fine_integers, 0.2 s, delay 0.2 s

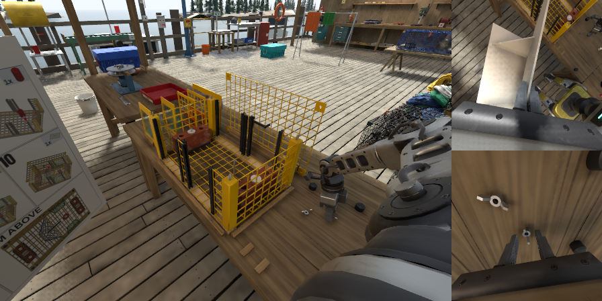R 200 -634 750, -26 -6 -96, 23 -97 0, 35. L 362 128 1300, 19 -29 -94, -83 -56 0, 3. Base. Head -40 36. Camera 107 -56 1357, 62 -52 -59, -64 -77 0
19967,-63434,75002,30653,3557,-4099,3485,36177,12842,130007,25946,-13830,4521,266,0,0,0,-6984,6284

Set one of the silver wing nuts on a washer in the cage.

19754,-63513,73572,30628,3569,-4066,3485,36159,12852,130082,25951,-13841,4532,15,0,1,0,-6979,6282
